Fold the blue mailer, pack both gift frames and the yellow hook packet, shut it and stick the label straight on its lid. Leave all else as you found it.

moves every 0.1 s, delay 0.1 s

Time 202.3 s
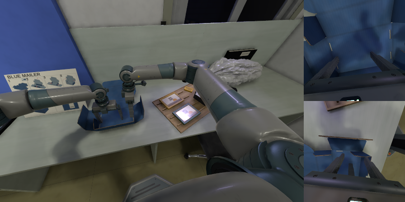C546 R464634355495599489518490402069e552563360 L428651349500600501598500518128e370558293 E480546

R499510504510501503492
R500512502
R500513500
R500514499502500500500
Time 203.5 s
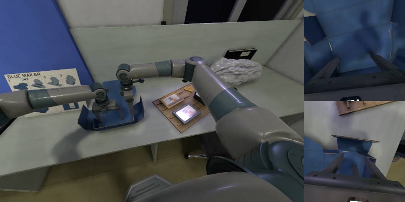C546 R464631362500600499523499403085e549559361 L429651349500600501598500518128e370558293 E480546

R490495559 L500521496
R489505560
R490515555
R493530536
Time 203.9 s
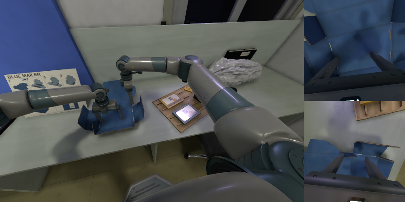C546 R460630383500600499524499403085e543558361 L428651349500600501598500518128e370558293 E480546

R497538515
R501530497
R503514487501500500515
R504496482500500500500
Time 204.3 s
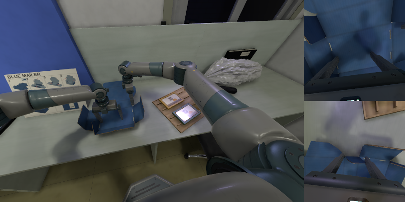C546 R460641388500600499524499403085e538564359 L429651349500600500598500518128e370558293 E480546

R505488479497500499523
R506482476492500498500
R505478472488500498512
R506477468486500497500
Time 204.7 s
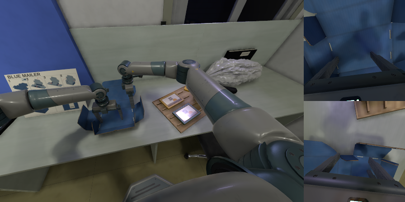C546 R462636380502600494524494403128e541563360 L428651349500600501598500518128e370558293 E480546

R506479465487500497500
R506486464490500497500
R505493465493500498500e504497501
R505500468
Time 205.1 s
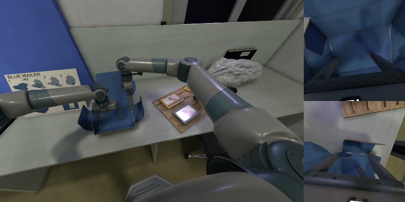C546 R463630370504598482523482404128e542560360 L428651349500600501598500518128e370558293 E480546

R505505470
R505508473
R505510477
R503509485
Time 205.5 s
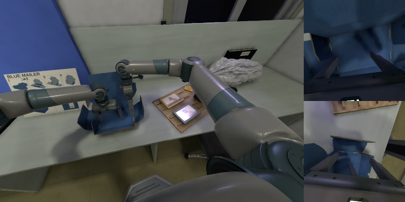C546 R465629359505598480523479405128e546559361 L428651349500600501598500518128e370558293 E480546

hold
hold
hold
hold
R503504491
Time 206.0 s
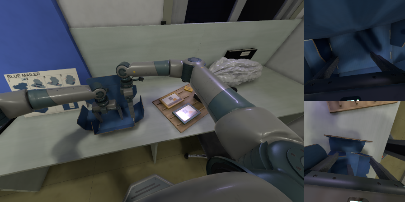C546 R466631355505598481523480405128e547560361 L428651349500600501598500518128e370558293 E480546

R505505484500500500500
R505509484505500501500
R504511491510500502500
R500510503508499502500
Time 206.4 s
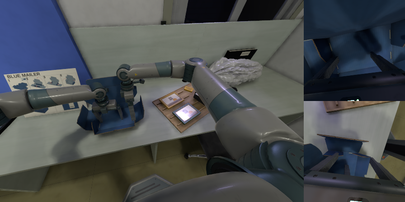C546 R467632351503599486523485404128e549561361 L428651349500600501598500518128e370558293 E480546

R497506513504500501491
R495504519499500502500
R494504519497500503478
R494506518496500504500
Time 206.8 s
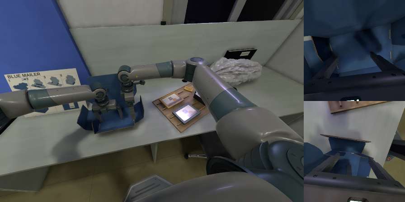C546 R466632354501600492524492403118e550560361 L428651350500600501598500518128e370558294 E480546

R493508516497500505481
R494511516499501504500
R494511513503501504490
R496513511506501503500
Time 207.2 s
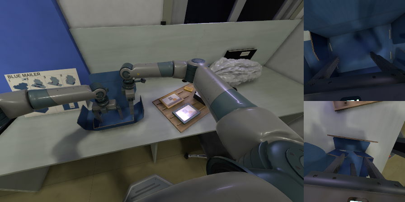C546 R464632360495599490524491403068e551562361 L428651350500600501598500518128e370558294 E480546

R498513508508500503493
R500516507506500501500
R501516504
R501516503
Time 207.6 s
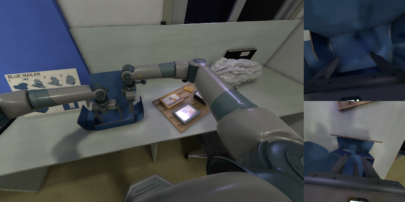C545 R462633362491600498524500403060e553562362 L428651350500600501598500518128e370558294 E480546

hold
hold
R502516501497500499491
R503516499495500498481
R503515499494500498500
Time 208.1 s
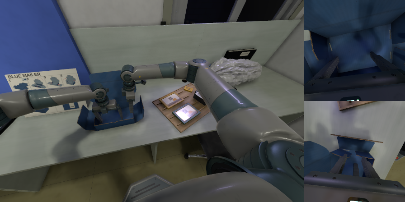C545 R462633362491600499524501403059e553562362 L428651350500600501598500518128e370558294 E480546

R503511499494500498500
hold
R502511499
hold
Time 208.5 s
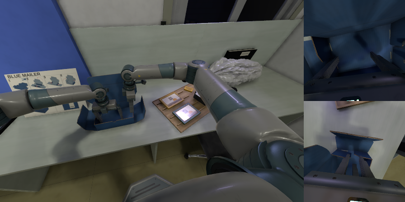C546 R463635361492599491525493403039e552563361 L428651350500600501598500518128e370558294 E480546

hold
L499505501500497497482e497502497
L496487504501494494460e490494491
L488462504502494489460e475483477
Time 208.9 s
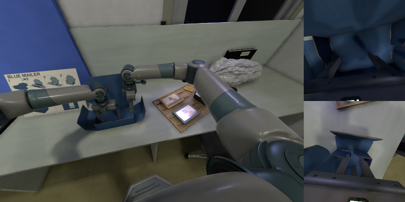C546 R463635360493599491525493403039e552563361 L427651349500600500598500520096e370558293 E480546

L477438501503496487460e464475466
Re500509499 L465427497503498489460e462470460
L458430494502500492464e466472459
L449440492501500494500e471476461
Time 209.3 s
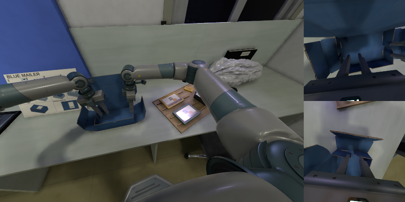C546 R463635360493599491525493403039e553563360 L419631349514599504596485524017e360551282 E480546

L441453489501500495495e472484459
L434471487501500494500e472497456
L431488486502500492495e473507454
L434511486502500491500e477518458
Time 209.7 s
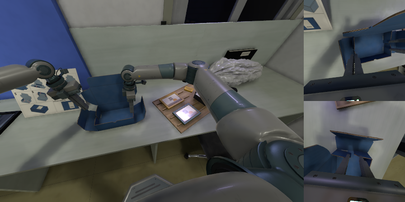C546 R463635360493599491525493403039e553564360 L398615345521598506595478523000e349544267 E480546

L442530488502500491500e483524466
L458549491501500493500e491530481
L476559494501500495512e496531490
Re497503500 L502544501501500496500
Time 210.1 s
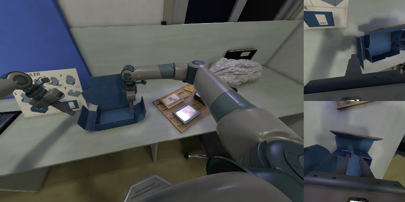C546 R464635360493599491525493403039e553564360 L379626342532594508592467523000e342551254 E480546

L522521506502500495536
L533501509503500492500
L534495507503500488522
L533494507504500483500
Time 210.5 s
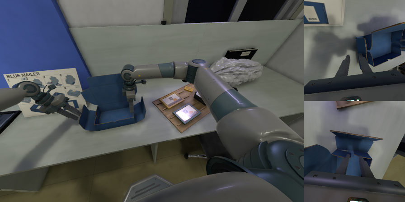C546 R463635360493599491525493403039e553562360 L385634343540591510589459522051e342557254 E480546

L534496508505500480506
L536498509505500480500
L537499509504500483494
L536501509502500493500
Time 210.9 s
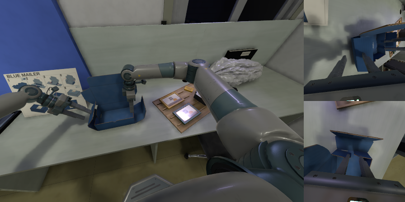C546 R464635360493599491525493403039e553562360 L397632346559579514577439519064e343564253 E480546

L534503508500500503486
L530504507497500514500e511482528
L525507505494500522496
L517509503492500531500
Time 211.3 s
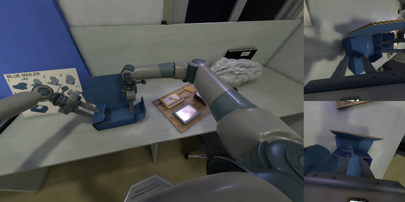C546 R464635360493599491525493403039e553562360 L409634349555582514580443520046e345565258 E480546

L508512501492500538497
L501514502500498542500
L498516502510496540493
L495516503521496530500
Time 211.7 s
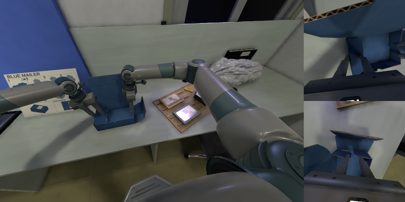C546 R463635360493599491525493403039e553562360 L411638349512599509596486523037e353552274 E480546

L495516502528498518494
L495515502532500511500
L496514502532500508500e486534479
L497510502529500506500e489534481
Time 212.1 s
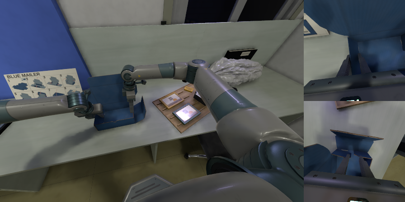C546 R463635360493599491525493403039e553562360 L409643351489590542597501524031e354552275 E480546

L497507502524500505500
L497504501515500504500
L497503500507500502483
L496500499
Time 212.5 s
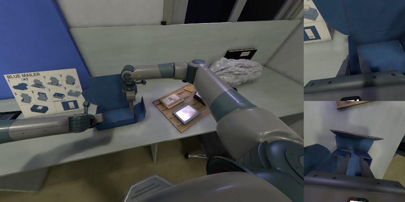C546 R463635360493599491525493403039e553563360 L409645351485575565597499524031e351563270 E480546

L494499499500499501476
L496498499
L497497500
L497497500
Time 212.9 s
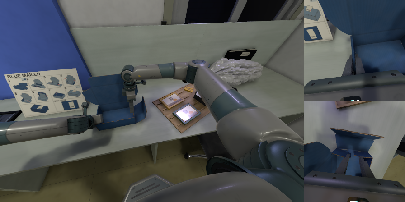C546 R463635360493599491525493403040e553563360 L408645351485574565597500524009e350564268 E480546

L497498500500500500497
hold
hold
L498498500
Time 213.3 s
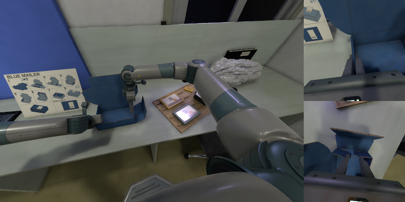C546 R463635360492599491525493403040e553563360 L408645351484574565597500523008e350564268 E480546

hold
hold
R503505500503500500500 L498500500
R504497500506501501500 L498502500
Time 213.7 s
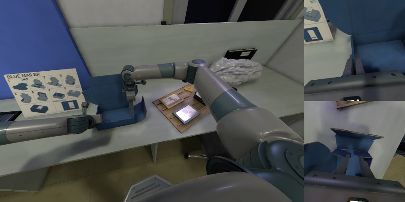C546 R463635360492599491525493403040e553563360 L408645351484574565597501523008e350564268 E480546

R504490500507501501500 L498503500
R503484501505501501497
R501480500 L499501499500499500500
R499482500501499500487
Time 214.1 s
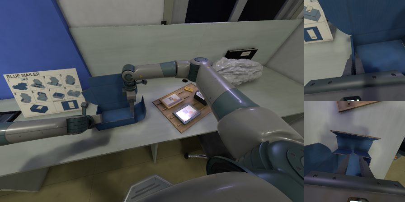C546 R464632359491600498524500403036e555560360 L407645351484574565597500523008e350564267 E480546

R485485495502486498500 L500501499
R466488489506468496491
R450490484508454495500
R443491483510449495493
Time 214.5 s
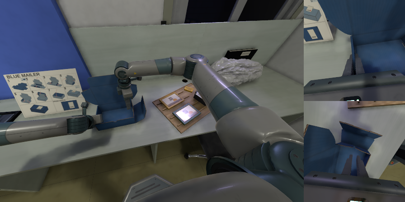C546 R457627357494600500546503411017e549556360 L407645350484574565597500524008e350564267 E480546

R440493486509448495500
R439496489509449495500
R437499493508450495500
R435501496508451496491
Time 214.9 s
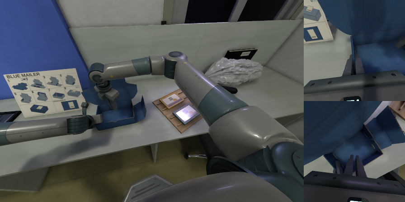C546 R436625353498600509590506456009e524552356 L407645351484574565597500524008e350564267 E480546

R434504499507452496500
R433506501507453496500
R449512501505465497500
R472519500503481499500 L500502499
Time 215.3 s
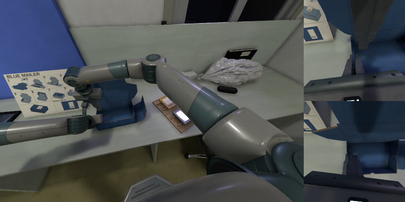C546 R412627352497599515599501514000e501552347 L408645351484574565597500524008e350564267 E480546

R492523501502493500500 L500505499
R500523502 L501508499
R501520501 L501512499
R501523500 L501514499
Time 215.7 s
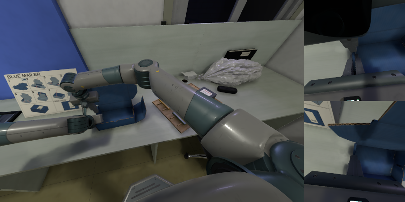C546 R407632353496598517597500525000e494555343 L407645351484574565597500524008e350565268 E480546

R501524500 L500515499
L501515499499500500504
hold
hold
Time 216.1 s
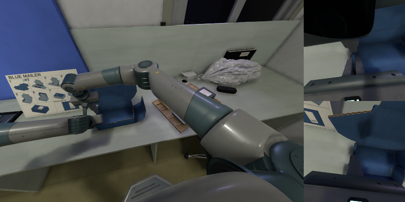C545 R406633354496598518597500525000e493556344 L406646352483574566597500524009e349566269 E480546

hold
R500523500
hold
hold
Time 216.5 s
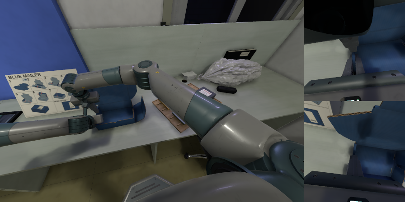C545 R406633354496598517597500525000e493556344 L406646352483573566597501524009e349566269 E480546

R500524500 L501508499499500499510e500500501
R500525500 L501504499
hold
L500495501
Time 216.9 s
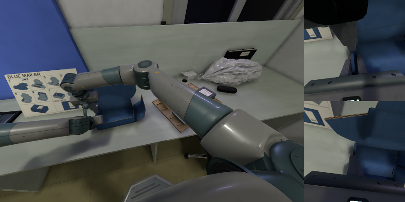C546 R406633354496598517597500525000e493556343 L407647352484574565597500524019e350566269 E480546

hold
L499499501500500500492
hold
hold
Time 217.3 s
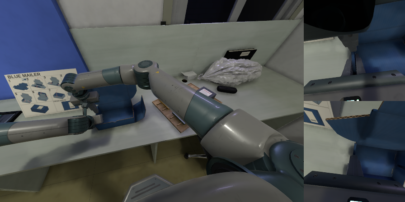C546 R406633354495598517597500525000e493556344 L407646352484574565597500524011e349565269 E480546

L501501501
hold
hold
R501506500 L501499501499500500496
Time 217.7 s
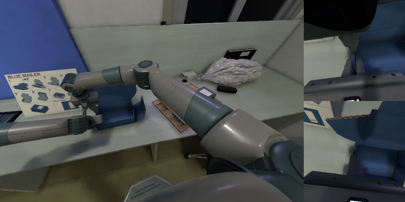C546 R406633354496598517597500525000e493556344 L407646352484574565597500524011e349565269 E480546

R506489501499501500500 L500497501
R526480503497500502500
R552474504494500505500
R572474506493500506500 L503497498500500500497
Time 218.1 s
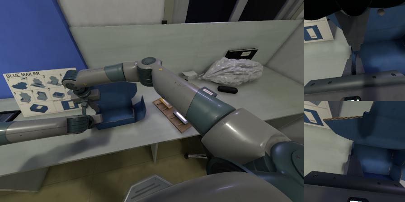C546 R412629353495599514597501525000e498554344 L408646351484574565597500524009e351564267 E480546

R578478507491500506500
R577481510492500506500
R576484512492500506500
R576485514493500506500
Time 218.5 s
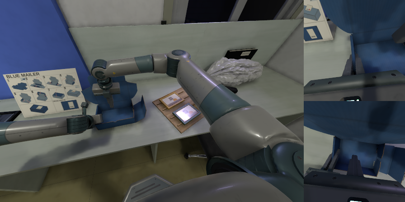C546 R438622357487599506596511524000e527551357 L407645350484574565597500524009e350564267 E480546

R577485515494500506500
R576486516494499506500
R576488517494499506500
R574493517495500506500
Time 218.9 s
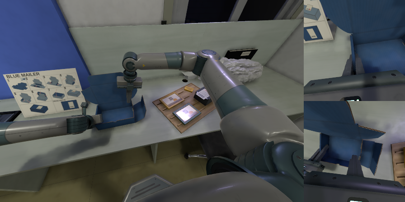C546 R464617362479598499595521524000e559552360 L407645350484575565597500524009e350564267 E480546

R571500516495500506500e579509482
R563514514496500507500e567514480
R553528511497500506500
R537547508498500505500
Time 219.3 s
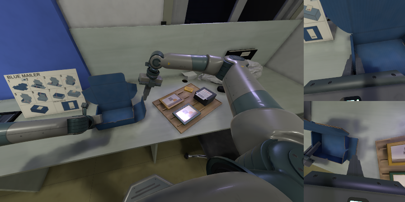C546 R485618368472596494593529523000e588556354 L407646350484574565597500524009e350564267 E480546

R520554504499500504512
R496542498499500504500
R476519493499500505524
R467501491498500509500
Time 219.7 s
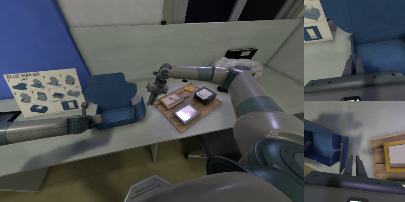C546 R493635369465593491591536522027e598565349 L407646350484575565597500524009e349564267 E480546

R467494491497500513522
R468493491496500517500
R468495491496500520505e502519495
R466498491496500519500
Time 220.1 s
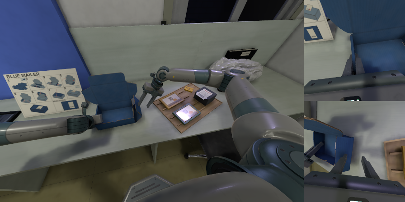C546 R481633366451586487584551521063e596570350 L407646350484574565597500524009e350564267 E480546

R465499491496500517495
R465501490498500508500
R467502491501500498492
R471504491504500486500
